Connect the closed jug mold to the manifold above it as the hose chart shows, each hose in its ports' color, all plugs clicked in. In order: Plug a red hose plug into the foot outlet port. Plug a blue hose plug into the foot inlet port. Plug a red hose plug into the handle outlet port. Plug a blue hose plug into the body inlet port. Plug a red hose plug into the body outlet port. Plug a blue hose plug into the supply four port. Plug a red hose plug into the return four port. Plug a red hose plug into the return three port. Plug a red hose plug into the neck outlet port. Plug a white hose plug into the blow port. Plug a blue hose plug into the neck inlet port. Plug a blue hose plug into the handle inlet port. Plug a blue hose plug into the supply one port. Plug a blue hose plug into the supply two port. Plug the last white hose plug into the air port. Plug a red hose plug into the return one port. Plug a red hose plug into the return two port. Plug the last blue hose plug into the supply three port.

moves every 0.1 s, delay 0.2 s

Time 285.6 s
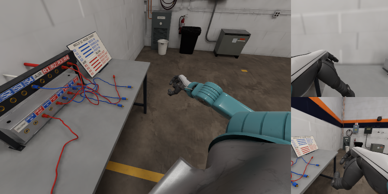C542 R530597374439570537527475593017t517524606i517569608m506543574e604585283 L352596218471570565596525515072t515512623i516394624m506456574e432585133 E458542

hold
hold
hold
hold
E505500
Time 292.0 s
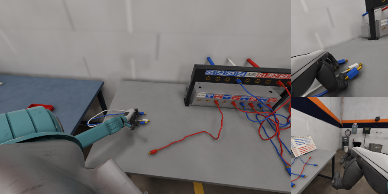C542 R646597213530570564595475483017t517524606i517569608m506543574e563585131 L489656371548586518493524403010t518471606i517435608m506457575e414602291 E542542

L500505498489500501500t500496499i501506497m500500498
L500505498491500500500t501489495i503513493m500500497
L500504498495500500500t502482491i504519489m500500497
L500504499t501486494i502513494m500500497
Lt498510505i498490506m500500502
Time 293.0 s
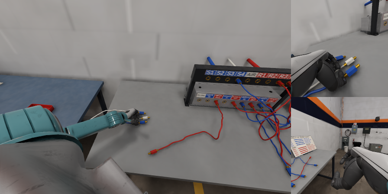C542 R646597213530570564595475483017t517524606i517569608m506543574e563585131 L490657370547588504492509401007t518469607i518437608m506457574e411596299 E542542

L499504496
Lt499497500i501506500
Lt499497500i501505500
L500504498i501505500
Lt499498500i500505500
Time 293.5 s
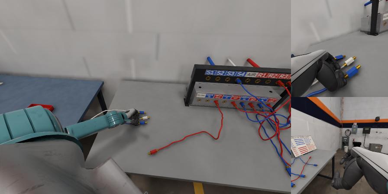C542 R646597213530570564595475483017t517524606i517569608m506543574e563585131 L489657369547588504492509401003t519467606i518441608m506457574e411596299 E542542

Lt499498500i500505500
Lt499497501i500505500
L499504499i501504499
Lt499497500i501504499
Lt499496500i500503499
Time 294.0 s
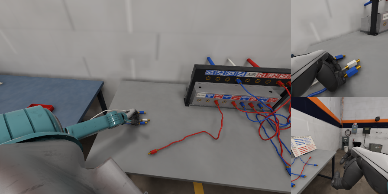C542 R646597213530570564595475483017t517524606i517569608m506543574e563585131 L490658369547588504492509401000t518463606i519449608m506457574e411596299 E542542

Lt499495500
Li500502500
Lt499495500
Lt499495499
Lt499494499
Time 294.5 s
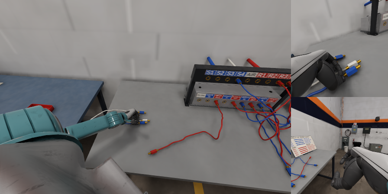C542 R646597214530570564595475483017t517524606i517569608m506543574e563585131 L490658369547588504492508401000t518461607i519450608m506457574e411596299 E542542

hold
hold
Lt499493498i500501499
hold
Li500501499
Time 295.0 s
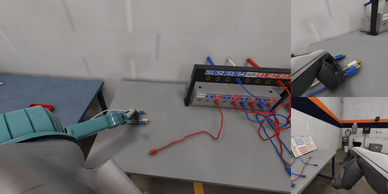C542 R646597214530570564595475483017t517524606i517569608m506543574e563585131 L490657369547588504492509401000t518460608i519450608m506457574e411596299 E542542

Lt500496497i501504498
Lt501493495i502507496m500500497
Lt501489492i502511493
Lt501488492i501511493m500500497
Lm500500497
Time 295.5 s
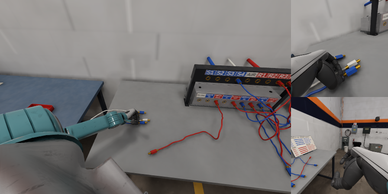C542 R646597213530570564595475483017t517524606i517569608m506543574e563585131 L489658369547588504493508401000t519458607i521449608m506457572e411596299 E542542

Lm500500497
Lm500500497
L500501500m500500497
L500498499m500500497
L502494499m500500497e497495505
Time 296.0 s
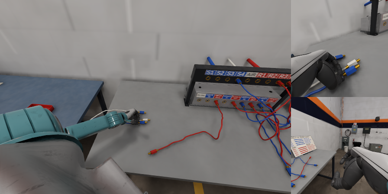C542 R646597213530570564595475483017t517524606i517569608m506543574e563585131 L490657369547588504492508401000t518458606i520449607m506456567e411596299 E542542

L503490499m500500497e496494506
L503488500m500499498e497496504
L502491500
L501495500m500499499
hold
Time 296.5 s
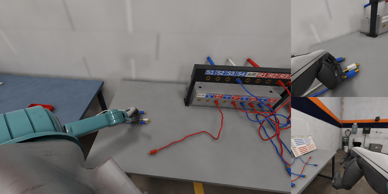C542 R646596213530570564595475483017t517524606i517569608m506543574e563585131 L491653368547588504493508401000t517458606i520449608m506456563e409594300 E542542

Lt502489493i502510494
Lt501493495i501506496m500499498
Lt501498498i501502499m500499497
Lt500499498i500500499m500500501
L501500500499500501500t500499498m500501504
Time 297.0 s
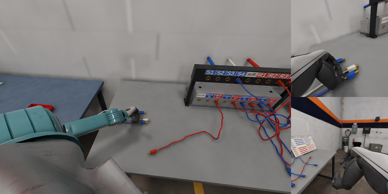C542 R646596213530570564595475483017t517524606i517569608m506543574e563585131 L491652368547588504492508401000t517459606i520449608m506454561e409594300 E542542

L505500500498499502500m500501505
L511500500497499503500m500501504
L517500500496499504500
L521501501495498505500m500500502
L521502501494498505500i501501500
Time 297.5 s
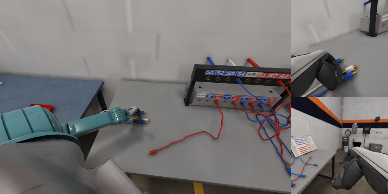C542 R646596213530570564595475483017t517524606i517569608m506543574e563585131 L496652368542591500494503400000t517459606i519448607m506456567e413595303 E542542

L518502500495499505500m500500501
L511504500
L506507500499500501500
L508506500i500501499
L512504500
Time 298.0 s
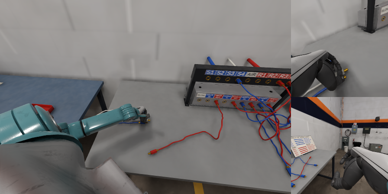C542 R646596213530570564595475483017t517524606i517569608m506543574e563585131 L502655368537593495496497400000t517459605i520448607m506456568e422599307 E542542

L516503500t501495498i500505498
L518503500t502491496i501509495m500500499
L519502500t502490495i502510494m500500497
L518500500t502490495i502510494
L518499500t502490495m500500497
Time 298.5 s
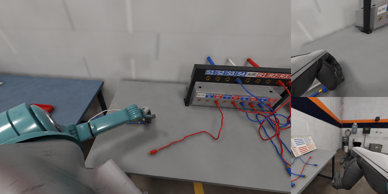C542 R646596213530571564595475483017t517524606i517569608m506543574e563585131 L511656368537593495495496400000t517458605i519448607m506456566e429602308 E542542

L517500501m500499498
L514500501
L510500500t502489495i502511494m500499499
L505500500t502494497i502506496m500499497
L502500500t501499499i501502499
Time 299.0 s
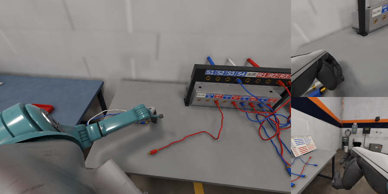C542 R646596213530570564595475483017t517524606i517569608m506543574e563585131 L519655368537593495495497400000t517458606i519448608m506455563e436604308 E542542

Li500501499m500500501
Lt500500499m500501504
Lm500501505
Li500501499m500501504
L499500500
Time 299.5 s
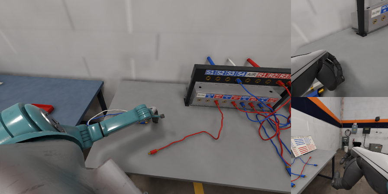C542 R646596213530570564595475483017t517524606i517569608m506543574e563585131 L519655368537593495495497400000t517459606i520448608m506455565e437605308 E542542

L496500500501500502500t500502500i499498500m500501503
L493499499501500505500t500508501i499492500m500501505
L489498498502500509500t500512502i498487501m500500506
L486497499503500511500i498489500m500500505
L484498499503500512500t501506500
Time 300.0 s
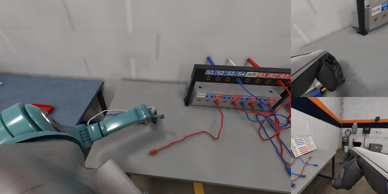C542 R646596213530570564595475483017t517524606i517569608m506543574e563585131 L516655368531595497496498400002t517466606i519441608m506457571e436604309 E542542

L484499499503500511500t500502499e496495504
L488501499503500508500t500500499i500501500e496496503
L491504499501500505500i500501500
L493505499
L496504500500500501500t500499500i500501500
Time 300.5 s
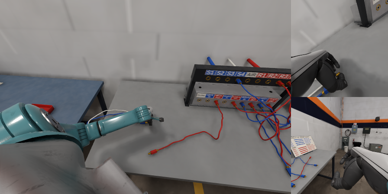C542 R646597213530570564595475483017t517524606i517569608m506543574e563585131 L508656368515599502496503400010t517471606i518435608m506457574e434603310 E542542

hold
L500501500
hold
hold
L500502500
L499504500
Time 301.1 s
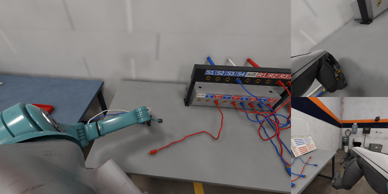C542 R646597213530570564595475483017t517524606i517569608m506543574e563585131 L507657368514599502496503400009t517470606i518436608m506457574e433603310 E542542

L499505500
L499504500
hold
hold
L500501500
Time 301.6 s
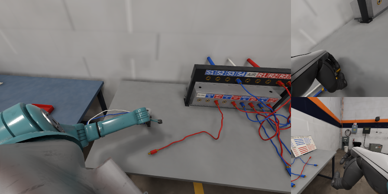C542 R646597213530570564595475483017t517524606i517569608m506543574e563585131 L507658368514599502496503400009t517470606i518436608m507457574e433603309 E542542

hold
Lt500496500i500505500
hold
Li501505500
Lt501497500i501505500
Lt500498500i500501500
Lt500498500
Lt500498500
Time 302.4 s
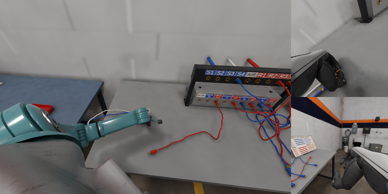C542 R646597213530570564595475483017t517524606i517569608m506543574e563585131 L507658368514599502496503400001t518465606i519442608m507457573e434603309 E542542

Lt500497500
Lt500497500
Lt500497500
Lt500501499i500502499
Lt500497497i501506497m500500498
Lt501493495i502510495m500500497
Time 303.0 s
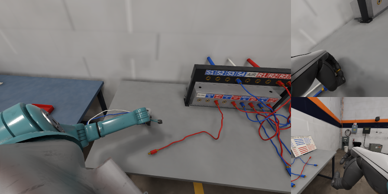C542 R646597213530570564595475483017t517524606i517569608m506543574e563585131 L507658368514599502496503400000t518462607i518441608m507457574e434603309 E542542

Lt501491495i502509495m500500497
L500500500i502509495m500500497
Lt501491496m500500497
Lm500500497
Lm500500497
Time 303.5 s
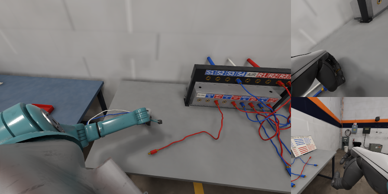C542 R646597213530570564595475483017t517524606i517569608m506543574e563585131 L507659368514599502496502400000t518462605i519444607m507457569e433603309 E542542

Lm500500497
L501500500
L504499500m500500497
L508499500
L513498500
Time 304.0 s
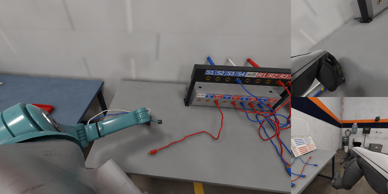C542 R646597213530570564595475483017t517524606i517569608m506543574e563585131 L507659368514599502496503400000t518461605i520444607m507457565e434603309 E542542

L517499501t502491495m500498499
L521499501
L522500502
L522500502
L518501501
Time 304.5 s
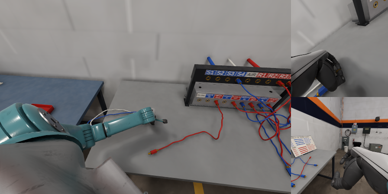C542 R646597213530570564595475483017t517524606i517569608m506543574e563585131 L516658368514599502496502400000t518461605i520444607m507455563e443605310 E542542

L512501500
L506501500
hold
hold
hold
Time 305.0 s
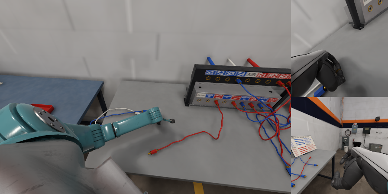C542 R646597213530570564595475483017t517524606i517569608m506543574e563585131 L522659368514599502496502400000t518461605i520444607m507455563e448606310 E542542

L503499500
L505499500
L510499500500502500500
L513499500500504500500
L517499501500507500500
L519499502500510500500
